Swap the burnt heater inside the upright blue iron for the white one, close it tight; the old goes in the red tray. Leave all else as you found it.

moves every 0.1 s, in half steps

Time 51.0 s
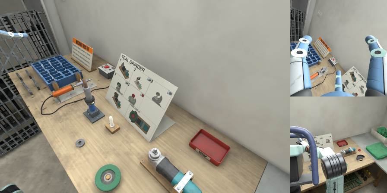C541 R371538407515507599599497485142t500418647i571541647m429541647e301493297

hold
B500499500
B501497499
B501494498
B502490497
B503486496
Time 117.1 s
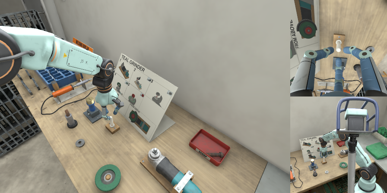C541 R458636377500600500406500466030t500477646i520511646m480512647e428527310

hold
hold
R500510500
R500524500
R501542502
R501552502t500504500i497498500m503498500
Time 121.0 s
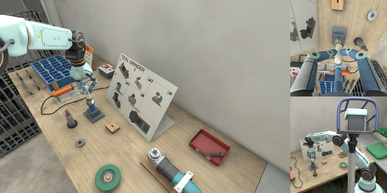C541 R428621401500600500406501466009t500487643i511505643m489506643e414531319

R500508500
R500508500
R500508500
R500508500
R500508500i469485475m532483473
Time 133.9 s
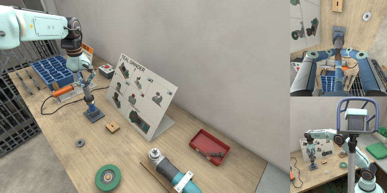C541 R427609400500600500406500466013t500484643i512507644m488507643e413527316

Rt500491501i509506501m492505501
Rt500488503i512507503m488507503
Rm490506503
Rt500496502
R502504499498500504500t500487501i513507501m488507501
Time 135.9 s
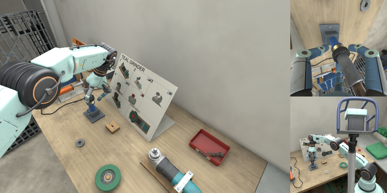C541 R431632401459591488413458475060t500462647i532519646m467519647e427557329

Rt500509500i492495500m509495500
R500500500t500505499i494496499m506497499
Rt500516494i481489492m520488492
Rt500524489i469482483m533481482
Rt500529486i462479475m540477474
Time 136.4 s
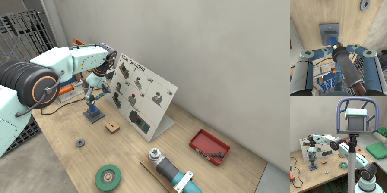C541 R430632401459591488413458475043t500476643i528514645m470515646e427557329

Rt500522489
Rt500520489i462481475m540480474
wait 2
R504498499500508500500t500519490
R505498497500522500500
R505500494500542500500
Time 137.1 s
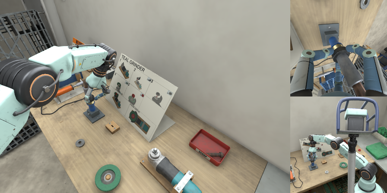C541 R430633401459591491411458481041t500478642i528513645m471516646e427554327

R506500491500562500500
R503500488500578500500
R502500486500590500500i461483475
R501500484500594500500
R498500484500594500500
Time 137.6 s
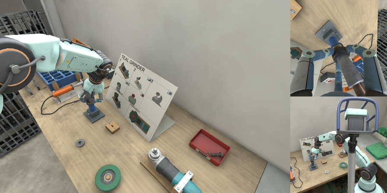C541 R430633399463591520420458544041t500478642i528514645m471516646e426533316

R497500485500594500500
R495500486500592500500
R493500487500586500500
R492500489500580500500t500517491i460483475
R493500490500572500500
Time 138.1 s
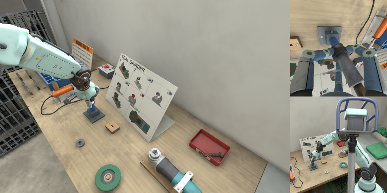C541 R428633398490591540477458588041t500479642i528514645m471517646e419520307

R493500490500564500500
R493500493500556500500t500517492i460484475m540477473
R493500493500556500500m540478474
R493500493498556501500i459484475
R491500494498558501500
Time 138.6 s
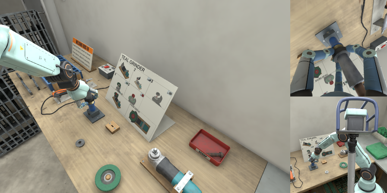C541 R427633398512591540526458587041t500479642i528515645m471517646e412518308

R492500496500560500500t500516492
R490500500502574499500i459484474m539477474
R488500501499588498500m540477473
R490500503499592498500
R491500504500594500500
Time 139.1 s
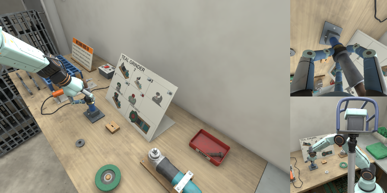C541 R425633399535591523576458550041t500479642i528515645m471517646e405524315

R493500507502594499500i458485474
R494502509499596498500
R496502508499596498500
R497502510500594500500
R499502508500584500500
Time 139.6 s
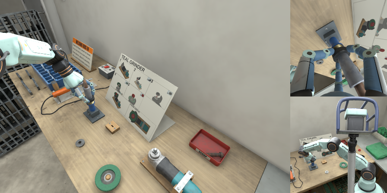C541 R425633402540591488587458475041t500479642i527515645m471517646e401542329

R499502506499572498500t500513494i464485480m535481480
R500502503499554498500t500505498i485495495m515492495
R498502501499536498500t500499500i501500500m499500500
R497502500499518498500t500497500i502502500m498501500
R496502498500506500500t500496500i503503500m496502500
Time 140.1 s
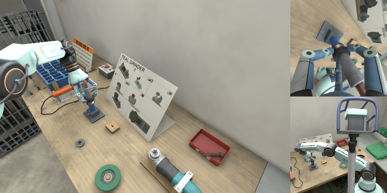C541 R426633403532591472569458441046t500477643i531515646m470518646e402558335

R496500498500502500500t500486502i505505500m493504500
Rt500486503i505506500m495503500
R500500500t500488503i504506501m498501500
Rt500494502i501501501
Rt500497501i499499500
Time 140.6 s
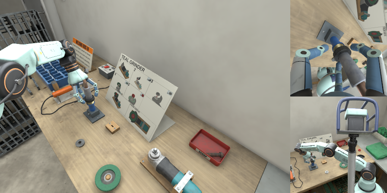C541 R425633402532591472568458441066t500461646i537522647m465521646e402557335

R500500500500496500500i498498500
R500498500500488500500
R498498497500472500500t500499500
R495500493500450500500
R496498491500432500500
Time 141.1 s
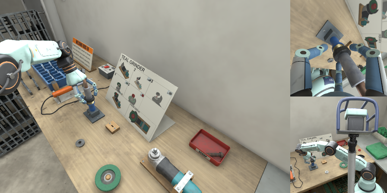C541 R425633402537591479580457457065t500460646i535520646m465520646e401550332

R496498488500418500500
R497498485501410502500
R500498486501408502500
R504500485500408500500
R505502487500408500500
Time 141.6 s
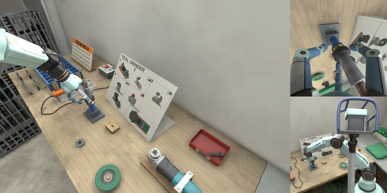C541 R425633400540591513586458528065t500460646i535520646m465520646e403528319

R507500485500408500500
R511500487500408500500
R511500492500414500500
R509500496501428502500
R508500497501438502500
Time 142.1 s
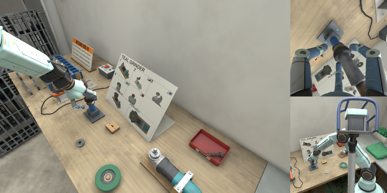C541 R426633397519591538540458581065t500460646i535520646m465520646e410518308

R508500497500442500500
R510500497499444498500
R510500500499444498500
R508500501500444500500
R508500501498436501500
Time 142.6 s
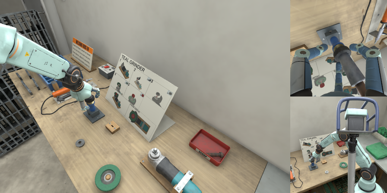C541 R428633397498591542495458591065t500460646i535520646m465520646e416518307

R511500505500424500500
R512500506500416500500
R511500509501410502500
R510500510501408502500
R508500511500408500500
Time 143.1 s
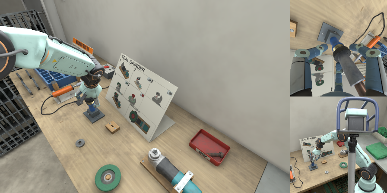C541 R430633398469591528433458562065t500460646i535520646m465520646e425528312

R507500513502406499500
R504502512500408500500
R501502512500412500500t500511500i490494500m510494500
R499502513500422500500
R499500508500438500500t500511500i490494500m509494500
